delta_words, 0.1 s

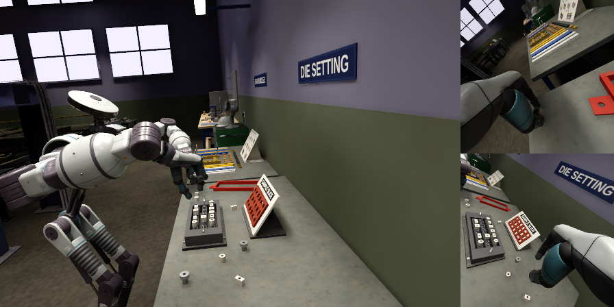R -143 314 900, 14 98 14, 69 -20 69, 16, tips 21 33 153, 23 84 155, 9 54 93. L -313 592 1885, -1 100 4, 20 4 -98, 6, tips 21 -38 153, 24 -75 154, 9 -54 84. Base. Camera 1497, -2 22 98, 100 8 0

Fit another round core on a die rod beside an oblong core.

R near 1 close 1t500500500i500500500m499500500 L right 10 up 24 near 47 cw 6 close 6t501486496i502512496m500500497 B500500500
